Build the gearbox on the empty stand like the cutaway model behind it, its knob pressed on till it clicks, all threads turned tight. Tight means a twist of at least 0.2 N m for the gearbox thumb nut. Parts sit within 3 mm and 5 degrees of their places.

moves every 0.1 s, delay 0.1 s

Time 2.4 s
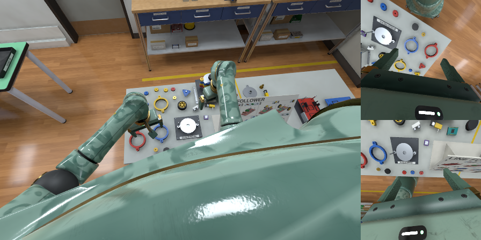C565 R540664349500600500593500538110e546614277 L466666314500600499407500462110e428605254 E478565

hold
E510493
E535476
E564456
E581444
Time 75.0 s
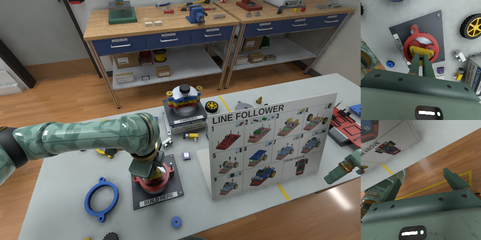C550 R627619294500599489600500500110e626587231 L479624302500600500522500597010e408576296 E500550

hold
hold
L500501500
L500503500
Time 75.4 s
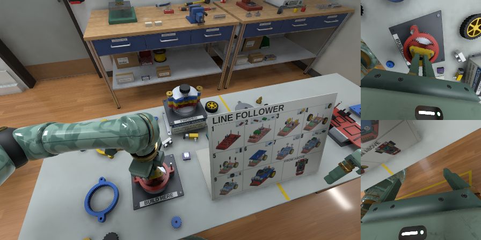C550 R627619294500599489600500500110e626587231 L479625302500600500522500597010e408576296 E500550

L500504500
L500505500
L500505500
L500506500
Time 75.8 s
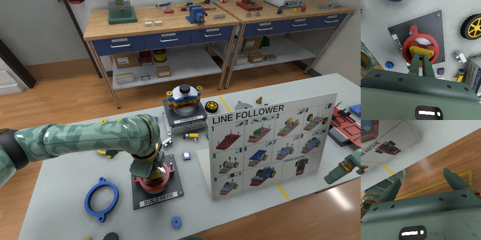C550 R627619294500599489600500500110e626587231 L479626302500600500522500597010e408577295 E500550

L500505500
L499505500
L499505500
L500505499
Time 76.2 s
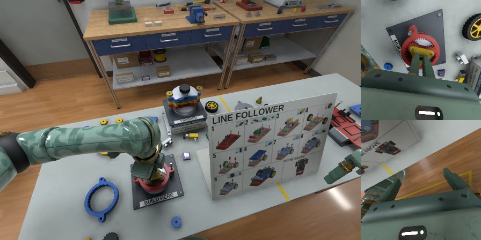C550 R627619294500599489600500500110e626587231 L479629302500600500522500597010e408579294 E500550

L500505499
L500500500
hold
hold
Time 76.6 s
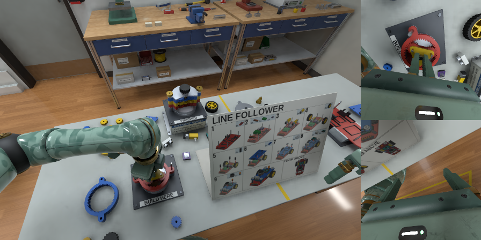C550 R627619294500599489600500500110e626587231 L479629302500600500522500597010e408579294 E500550

hold
hold
hold
L500500499500500500510
L500500499500500500507
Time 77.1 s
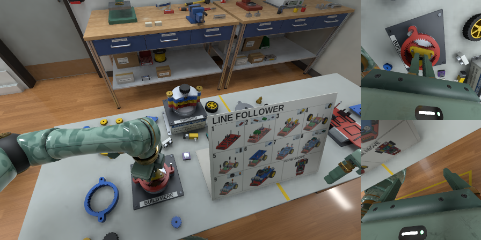C550 R627619294500599489600500500110e626587231 L479629302500600500522500597010e408579294 E500550

L500499499
L500491500
L499481500
L498465502
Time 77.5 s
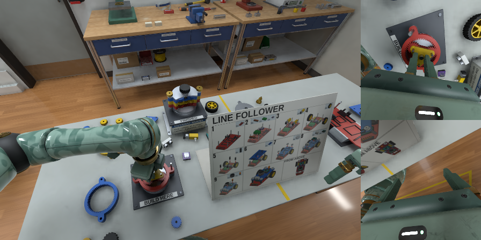C550 R627619294500599489600500500110e626587231 L479628302500600500522500597017e408578294 E500550

L494454505
L480466519
L464488535e472492486
L454504544e471505478
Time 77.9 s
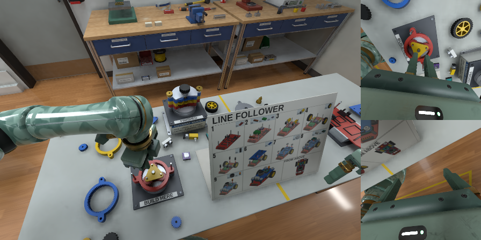C550 R627619294500599489600500500110e625587231 L475613306500600500522500597017e404566298 E500550

L452510545500500500526e475507478
L453511546e481506482
L454511546
L453512546
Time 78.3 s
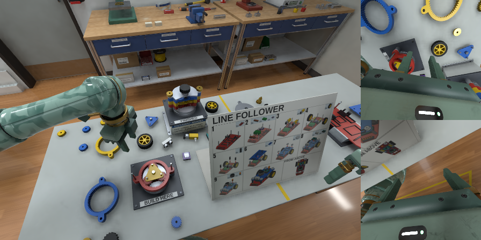C550 R627619294500599489600500500110e626587231 L456616325501600499523501597043e393568290 E500550

L453512545
L452511545
L453511546
L453512546
